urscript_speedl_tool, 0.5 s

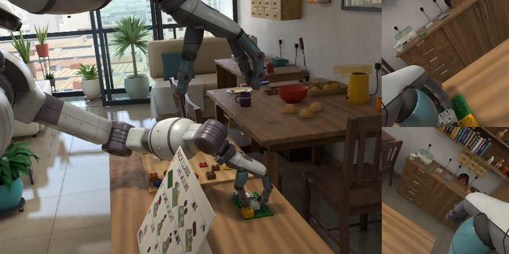R 39 175 827, 0 100 0, 98 0 21, 119, tips 21 -14 152, 30 130 154, 6 130 155. L 150 646 1230, 1 100 0, -99 2 -16, 26, tips 21 -35 153, 33 -81 154, 9 -81 154. Base. Camera 684, -2 30 95, 100 7 0

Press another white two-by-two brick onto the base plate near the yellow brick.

speedl(in_tool([0.000, 0.000, 0.000, 0.00, 0.00, 0.00]), a=5) # right
rq_move(0) # right
set_thumb([0.000, 0.000, 0.000]) # right
set_index([0.000, 0.000, 0.000]) # right
set_middle([0.000, 0.000, 0.000]) # right
speedl(in_tool([0.000, 0.002, 0.024, 0.00, 0.00, 0.00]), a=5) # left
rq_move(232) # left
set_thumb([0.003, 0.000, 0.000]) # left
set_index([0.000, 0.000, 0.000]) # left
set_middle([0.000, 0.000, 0.000]) # left
set_base([0.000, 0.000, 0.000])
